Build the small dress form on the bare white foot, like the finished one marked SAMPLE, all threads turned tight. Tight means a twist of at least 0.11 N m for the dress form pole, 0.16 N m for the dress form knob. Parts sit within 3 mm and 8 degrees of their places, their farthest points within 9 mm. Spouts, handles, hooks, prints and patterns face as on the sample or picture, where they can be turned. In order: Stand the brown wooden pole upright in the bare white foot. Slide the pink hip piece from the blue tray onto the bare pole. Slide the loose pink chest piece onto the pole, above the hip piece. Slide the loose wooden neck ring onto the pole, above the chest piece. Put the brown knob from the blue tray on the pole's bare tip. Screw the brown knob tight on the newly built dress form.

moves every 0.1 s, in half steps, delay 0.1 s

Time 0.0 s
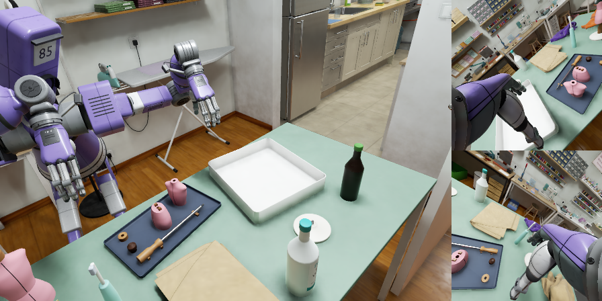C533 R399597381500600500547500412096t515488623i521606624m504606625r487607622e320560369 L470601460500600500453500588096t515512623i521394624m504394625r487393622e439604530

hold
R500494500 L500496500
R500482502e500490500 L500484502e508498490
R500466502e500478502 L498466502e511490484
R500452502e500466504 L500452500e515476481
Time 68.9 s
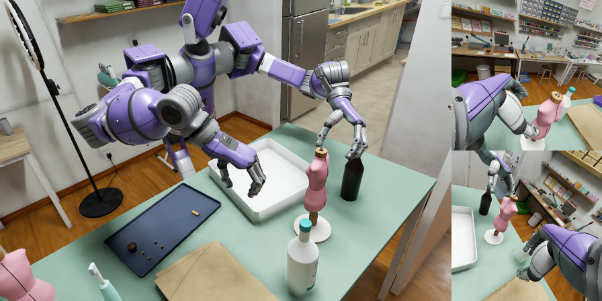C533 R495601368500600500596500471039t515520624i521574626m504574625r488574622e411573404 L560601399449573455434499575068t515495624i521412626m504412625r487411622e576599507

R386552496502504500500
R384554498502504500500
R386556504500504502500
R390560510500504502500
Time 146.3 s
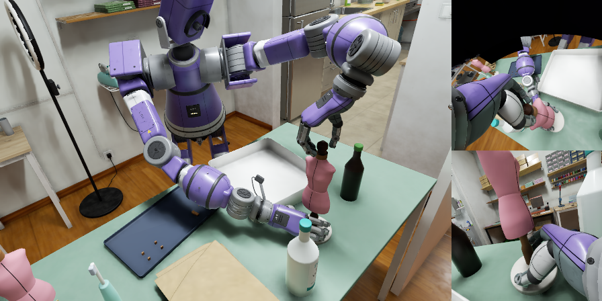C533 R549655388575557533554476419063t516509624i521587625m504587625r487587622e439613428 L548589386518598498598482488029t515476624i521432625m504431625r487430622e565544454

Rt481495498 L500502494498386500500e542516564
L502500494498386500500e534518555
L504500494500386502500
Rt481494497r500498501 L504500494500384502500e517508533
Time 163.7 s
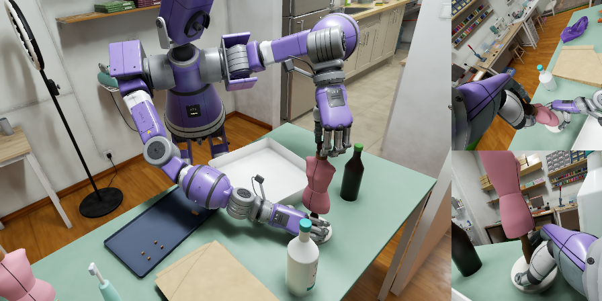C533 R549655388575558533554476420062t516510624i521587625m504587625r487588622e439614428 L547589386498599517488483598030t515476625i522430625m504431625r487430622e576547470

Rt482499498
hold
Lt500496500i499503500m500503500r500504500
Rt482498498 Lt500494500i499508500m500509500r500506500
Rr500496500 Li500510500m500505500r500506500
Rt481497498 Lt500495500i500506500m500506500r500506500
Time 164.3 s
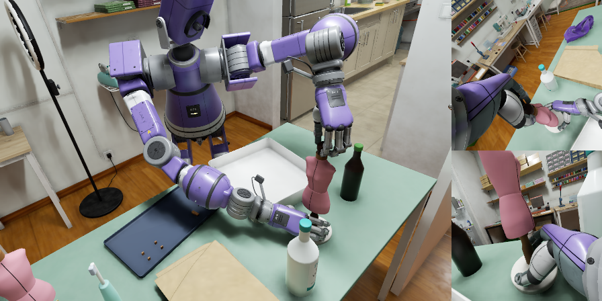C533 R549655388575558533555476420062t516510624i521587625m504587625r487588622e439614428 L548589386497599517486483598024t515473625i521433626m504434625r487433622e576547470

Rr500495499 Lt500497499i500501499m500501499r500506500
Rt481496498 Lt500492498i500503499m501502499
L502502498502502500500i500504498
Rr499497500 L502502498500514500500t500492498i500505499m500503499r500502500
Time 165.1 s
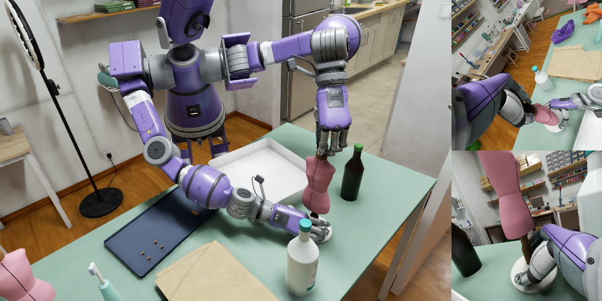C533 R549655388575558533554476420062t515510625i521587625m504587625r487586621e439613427 L547589386502598517509483598018t516470624i521437626m503437625r487443622e576548470

Rt480493496r499499501 L500502500500612500500e489510470
L500502500500614500500
L500502500500614500500
Rt481493497r500501500 L500502502500614500500e466504439
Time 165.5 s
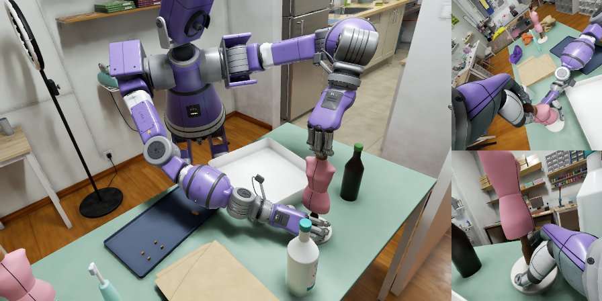C533 R549655388575558533554476419063t515509624i521587625m504587625r487585622e439613428 L548589386512598513567482572018t516470624i521437626m503437625r487443622e574551464

L502502502500616500500
Rt481494497 L502502500500616500500
L504502500500612500500e448494436
Rr499502500 L504502500502610498500
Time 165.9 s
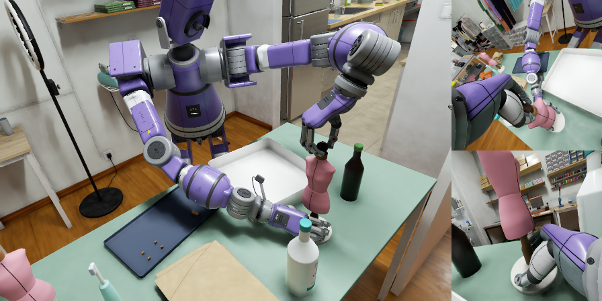C533 R549655388575558533554476419063t515509624i521587625m504587625r488586622e439613428 L548589386517599500599483501018t516470624i521437626m503437625r487443622e567552452

L504500500500604498500e452484456
L502502500500580498500e463474471
Rr499502500 L504500500500554498500t499494499i499503499e475470485
L504500500502526498500t499498500i500501500m500501500
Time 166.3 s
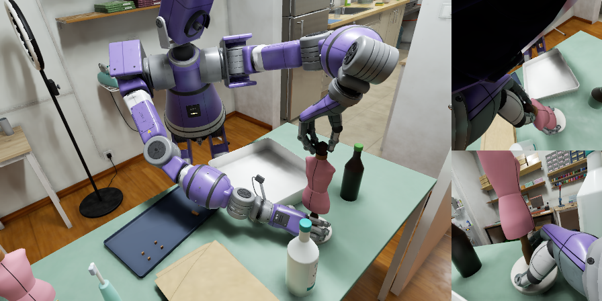C533 R549655388575557533554476419063t515509624i521587625m504587625r487587621e439613428 L548589386511599487570483431018t517471624i521437626m503438625r487443622e558549443

Rt481494496 L504500500502510498500t499500500i500499500m500499500r500499500
Lt500501500i500499500m500498500r500498500
L502502498500500498500t500502500i500498500m500497500r500497500
L502502498t500502500i500497500m500497500r500497500
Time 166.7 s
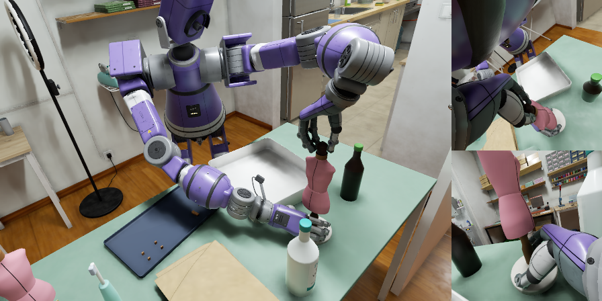C533 R549655388575558533554476419063t515509623i521587625m504587625r487588621e439613428 L548589386510599486561483422021t516472625i521436626m503437625r487442622e556547442

Rt481496497 Lt500504499i500494500m500495500r500494500
Rr500499501 Lr500490500
Rt482497497 Lt499501500
Lt499500500
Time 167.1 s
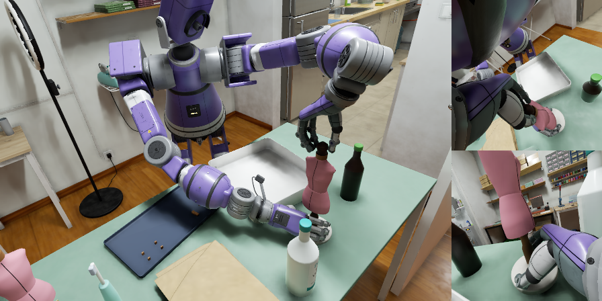C533 R549655388575558533554476419063t515509623i521587625m504587625r487589621e439613428 L548589386510599486561483423028t516475624i521432626m503433625r487437622e556547442

Rt481498497 L502502496500498500500
Rr500498500 L500502496500484500500
Rt480499497 L500502496500464500500
Rt481498497 L500502498500434500500e527498525
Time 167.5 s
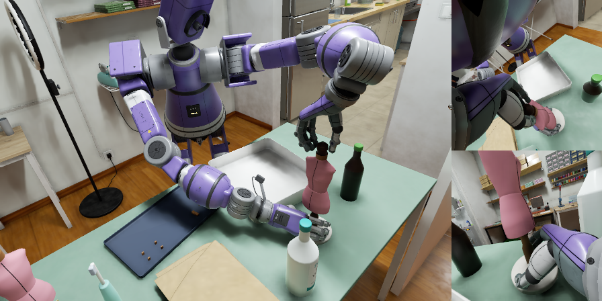C533 R549655388575558533554476419063t515509623i521587625m504587625r487589622e439613428 L548589386511598487564483425030t515476624i521430626m503431625r487430622e556547442

Rr500497500 L500502496500406500500
Rt482498498 L500502496500390500500e548492556
Rt483498498 L500502494500384502500
Rt484498498 L498502494500382502500
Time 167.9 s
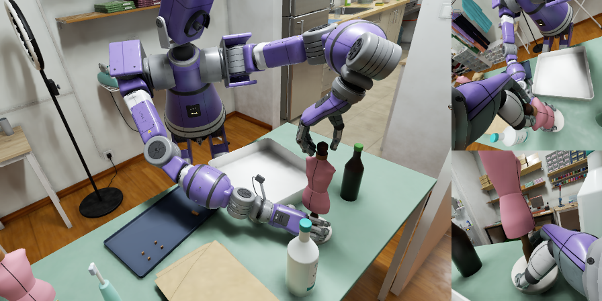C533 R549655388575557533554476419063t515509623i521587625m504587625r487589622e439614428 L548589386518598495595482474030t515476624i521430626m503431625r487430622e563547449

Rt485498498r500496499 L500502494500380502500e545492572
L500502496498380500500
Rt486498499 L502500496498380500500e534502559
Rt487498499 L502500494498382502500e528514547
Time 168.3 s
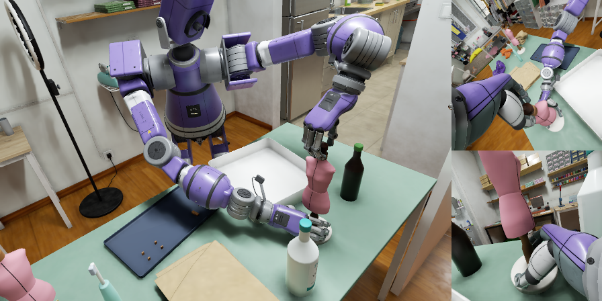C533 R549655388575558533554476420063t516509623i521587625m504587625r488588621e439614428 L548590386516598510583482552030t515476624i521430626m503431625r487430622e572545463

Rt489498499r499496500 L504502494500380502500e519512533
L502502494500384502500e509512514
L502502496500390500500
Rt489499500 L504500496498416500500
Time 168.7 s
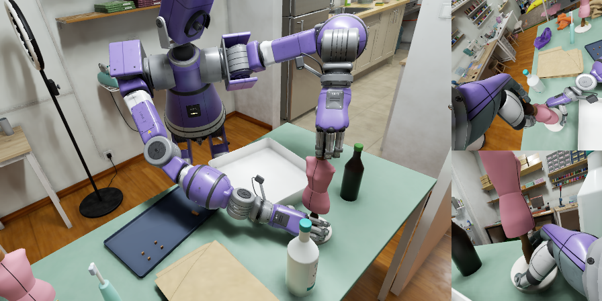C533 R549655388575558533555476420063t517509623i521587625m504587625r488588621e439614428 L548590386503598518518482597030t515476624i521430626m503431625r487430622e576548470

Rr498496501 L504500496498444500500
L502502498500472500500
hold
Rr498496500
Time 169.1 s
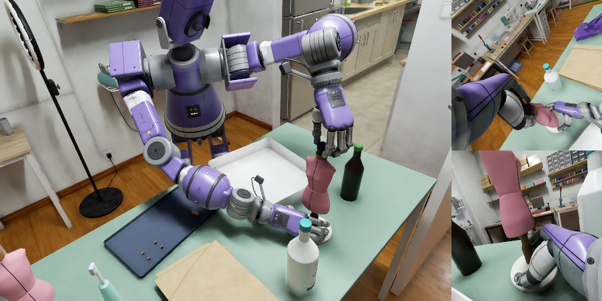C533 R549655388575558533555475420062t517510623i521587625m504587625r488588622e439614428 L548589385496599516475483595030t515476624i521430626m503431625r487430622e575547469

hold
Rt488498500 Lt500497500i500504500m501503500r500504500
Rr498496500 Lt500491500i500506500m501505500r500506500
Rt488497500 Lt500490500i500506500m500505500r500506500
Rr498496500 Lt500496500i500507500m500505500r500506500
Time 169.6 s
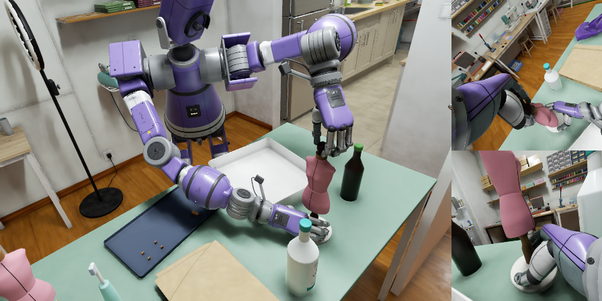C533 R549655388575558533555475420062t517510624i521587625m504587625r488588622e439614428 L547589385496599517474483595025t515473624i521433626m504433625r487433622e575546469

Rt487496499 Lt500502500i500506500m500505500r500505500
Rt487495499 Lt500496499i500503499m500501500r500506500
Rr498496500 Lt501490497i500503498m500500499
Rt487494499 L502502498t501491498
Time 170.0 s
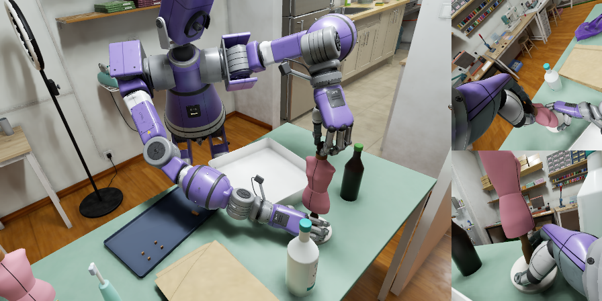C533 R549655388575558533555475420062t517510624i521587625m504587625r488587622e439614428 L548589385496599517474483595020t515473625i521438626m504438626r487439622e575546469

L502502498500502500500
Rt486493499r498496500 L502500496500516500500
L500500498500536500500
Rt486492498 L500502498500568502500
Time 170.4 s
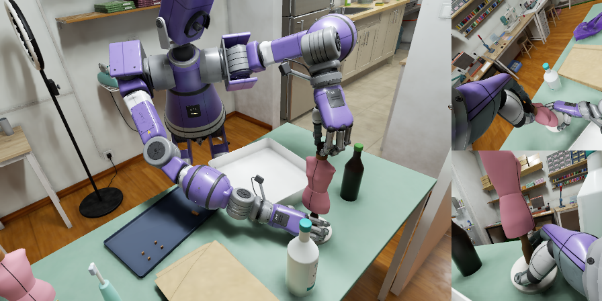C533 R549655388575558533555475420062t516510624i521587625m504587625r487587622e439614428 L547589386497598517478483596019t516471624i521437625m504436625r487443622e575547469

L500502498500594502500t499492498i499504499m500502499
Rt486491498 L500502500500610500500e499514486
Rt485491498 L500500500500614500500t498492498
L498500500500618500500
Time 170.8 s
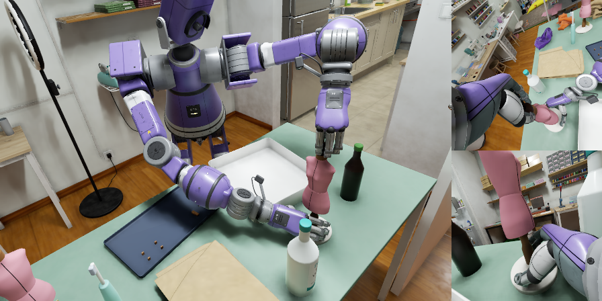C533 R549655388575558533555475420063t516509624i521587625m504587625r487587622e439614428 L547590386505598517526482595018t517470624i521437625m504437625r487443622e576550469

Rt485491498r499497500 L500502500500618502500i500505499e476508449
Rt485490498 L500500500500618502500
Rt485490497r499498500 L500500500500610500500
L500500500502584500500
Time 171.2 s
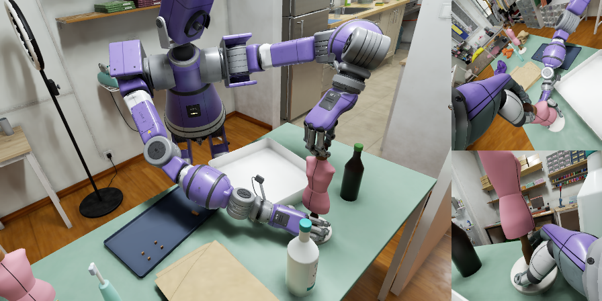C533 R549655388575558533554475420063t516509624i521587625m504587625r487586622e439614428 L548589386516598508588483545017t516469624i521437626m504436625r487443622e572552459

Rt484490497 L500500500502556500500t498495499i500504499e473494465
Rr499499500 L500500500502530500500t499498500i500501500m500501500
Lt500501500i500499500m500499500r500499500
Rt484491498 Li500498500m500498500r500498500
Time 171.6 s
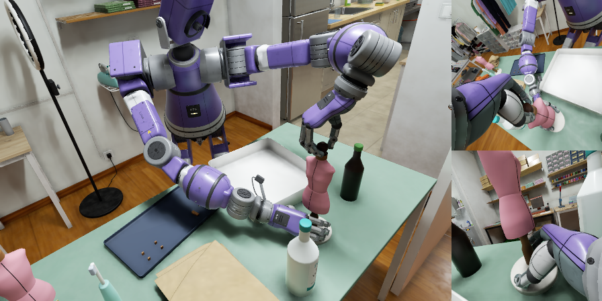C533 R549655388575558533554475420064t516508624i521587625m504587625r487586622e439614428 L548589386517598499598483493018t516470625i521437626m504436625r487443622e567552452

Rt484492497 L500502498t500502500i500498500m500498500r500497500
Rt485492497r499500500 Lt500502500i500497500m500497500r500497500
Rt485492497 Lt500505500i500495500m500496500r500494500
Rt485493498 Lt499504500r500490500
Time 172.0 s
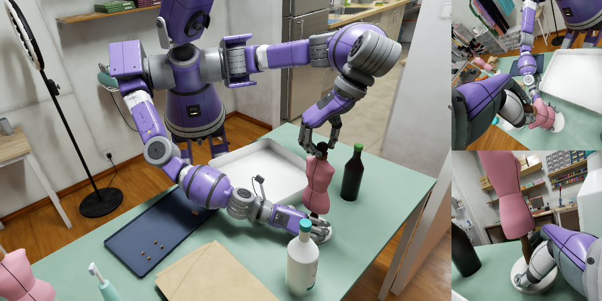C533 R549655388575558533554476420064t516508624i521587625m504587625r487587621e439614428 L548589386517598499598483492023t516472625i521434626m504434625r487440622e566552452

Rt485494498 Li500498500
Rt486495498
Rr499500500 L502502498500498500500
L500502498500484500500
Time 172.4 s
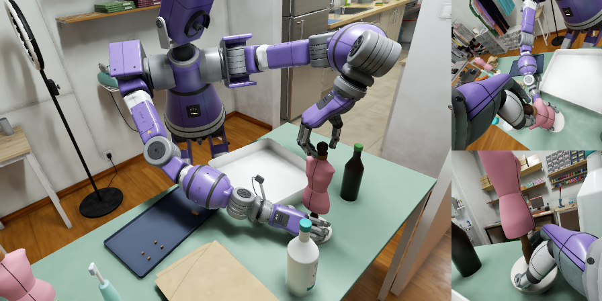C533 R549655388575558533554475420063t516509623i521587625m504587625r487587621e439614428 L548589386517598499598483492030t516476625i521430626m504431625r487430622e566552452

Rt486495498 L500500496500464500500
L502500496500432500500
Rt486495498 L502502494500406500500e534496553
Rt486494498 L502502494500390500500
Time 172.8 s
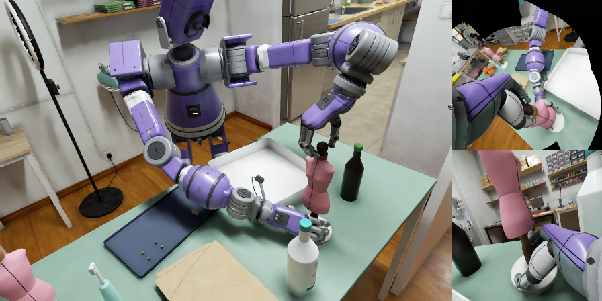C533 R549655388575558533554475420063t516509623i521587625m504587625r488587621e439614428 L547589386518598503597482517030t515476625i521431626m504431625r487430622e569552456

Rr499500501 L502502494500384500500
L504502494498380502500e524490553
L504502496498380502500
L502500496498384502500
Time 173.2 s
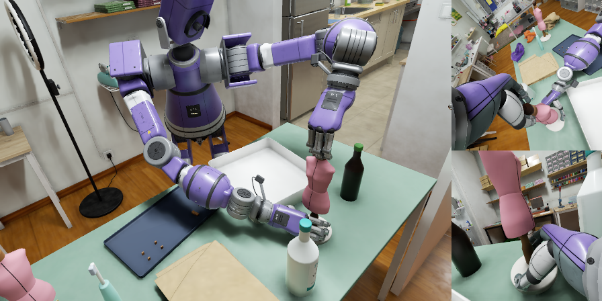C533 R549655388575558532554475419064t516508622i521587625m504587625r488587621e439614428 L548590386511598515556482581030t515476625i521431626m504431625r487430622e575551467

L502502496500394502500
Rt487494498 L504500494500416500500
L504502496500442500500
L502502498500470500500
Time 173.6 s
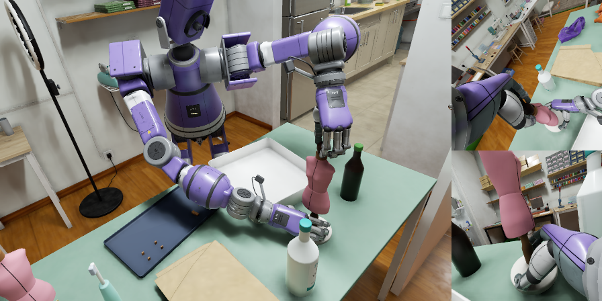C533 R549655388575558532554475419064t516508622i521587625m504587625r488587622e439614428 L548589386499598517493483598030t515476625i521431626m504431625r487430622e576548469

L502502498
hold
hold
R496512502r498501501 L504502500498498506500t500501500i500499500m500498500r500499499
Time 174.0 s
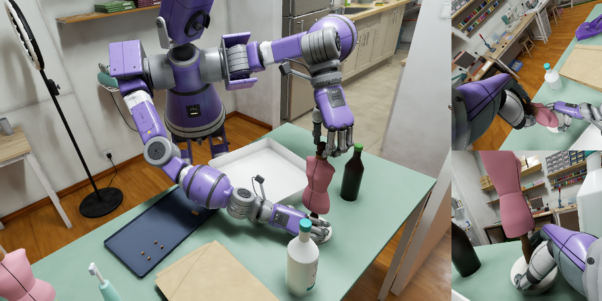C533 R549655388575558532554475419064t517508622i521587625m504587625r488587622e439614428 L548589385496599517474483595030t515476625i521431626m504431625r487430622e575547469

R496508502 L506500500495496514500t500507500i500493500m500493500r500493499
R496504500t487494499 L512500502491494524500t500509500i500491500m500491500r500491500
R494500500 L516498505485492533500
R494496498r499500500 L520500509480488543500
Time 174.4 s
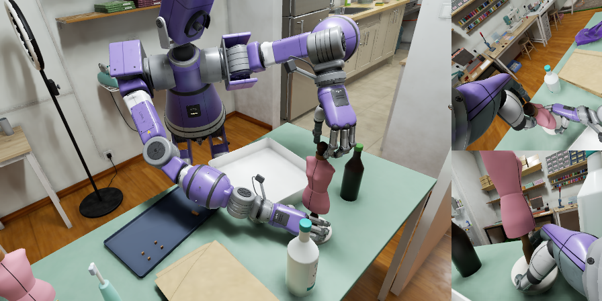C533 R549655388575558532554475419064t515508622i521587625m504587625r487588622e439614427 L548589386489598514474483595038t515479625i521427626m504426625r487426621e577550472

R494496496r501500499 L520500509478488551500
R496500496r501499499 L522500509476488555500
R496504494t494496499 L522500509474488555500
R496510496t495497499 L520502509474490553500
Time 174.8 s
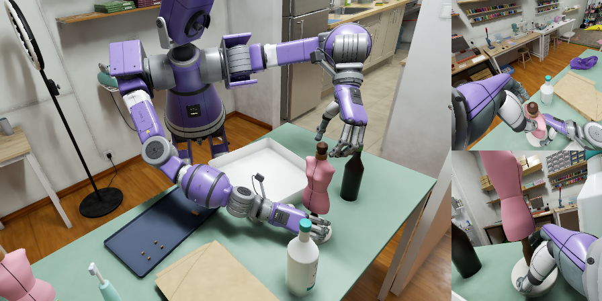C533 R549654388575558532554475420068t510504622i521587625m504587625r487588622e438613426 L551589387455589496470489595048t515485625i521422626m504421625r487421622e582558484

R496514498t496498499 L520504509474492553500
R496516500 L520504509474492553500
R498518502t494499500 L520504509474492551500
R500520502t493499500 L518504507476494547500
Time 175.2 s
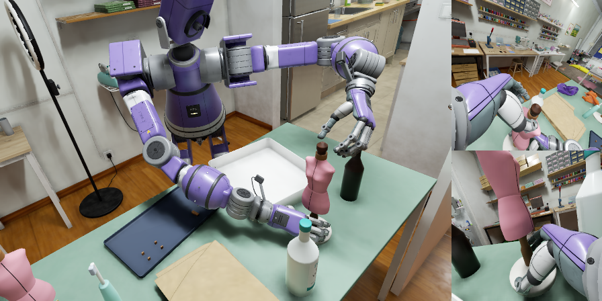C533 R549655387575558533554476420069t514503622i521587625m504587625r487587621e439613427 L553588388429568480468494595048t515485625i521422626m504421625r487421622e584566496

R500522502t492499500e508506510 L516504505478494541500
R500524504t494500501i500499500m500499500 L512504502485496529500
R502524504t497506502i500497500m500498499 L508504500491498520500
Rt497510502i499494500m500497499 L506504498496498510500
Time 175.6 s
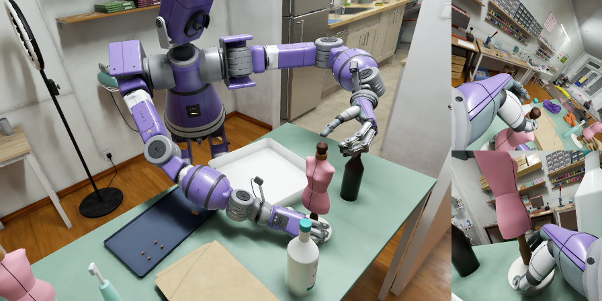C533 R548655386574558533555476420068t518504622i521587625m504587625r489587621e440613428 L556587389413537467464500593048t515485625i521422626m504421625r487421622e584568502

Ri499496500
Rt494506500i500499500m500500501
Rt494502500i500502500
Rt493500500
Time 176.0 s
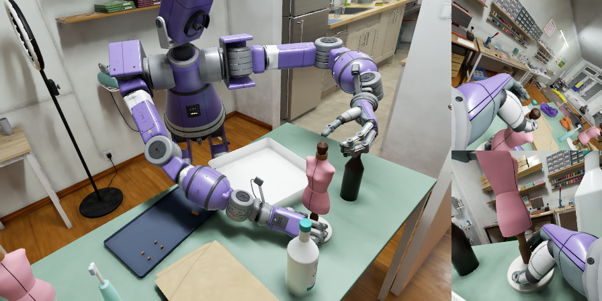C533 R548656387575558532554475420058t522510624i521582625m504585625r490588621e440614428 L556587389412533465463500593048t515485625i521422626m504421625r487421622e584569502

Lt499503500i499496500m500505498r500501499
Ri500501500 Lt499511501i497487501m501518489r501515494
Lt500520500i496479500m502530471r502534476
Lt500523498i495480498m502528457r502536458
